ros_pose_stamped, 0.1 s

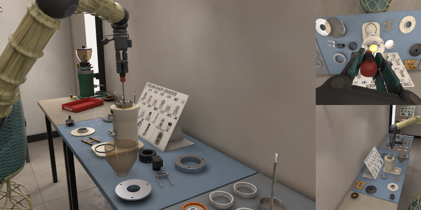R 628 -130 407, 2 0 -100, 31 95 0, 30. Base. Camera 151 -1365 594, 46 85 -27, 88 -48 -1
pose: {position: {x: 0.6284, y: -0.1301, z: 0.4069}, orientation: {x: 0.159, y: 0.987, z: 0.000, w: 0.008}}
gripper: {position: 0.0304}
base: {forward: 0.0000, left: 0.0000, turn_left: 0.000}

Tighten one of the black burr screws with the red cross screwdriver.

pose: {position: {x: 0.6274, y: -0.1299, z: 0.3987}, orientation: {x: 0.176, y: 0.984, z: 0.004, w: 0.006}}
gripper: {position: 0.0000}
